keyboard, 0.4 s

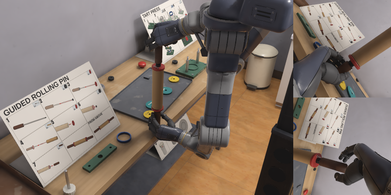R 44 519 1087, -25 65 72, -94 2 -34, 40, tips 15 19 124, 24 74 125, 6 74 125, -10 40 66, -21 39 59. L 43 839 1090, -39 -14 91, 91 11 41, 20, tips 16 -28 125, 22 -64 126, 4 -62 125, -12 -61 121, -27 -59 108. Base. Camera 904, 0 57 82, 100 0 0

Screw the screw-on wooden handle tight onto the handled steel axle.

R> r2 w1 k14 q5 l12 L> x15
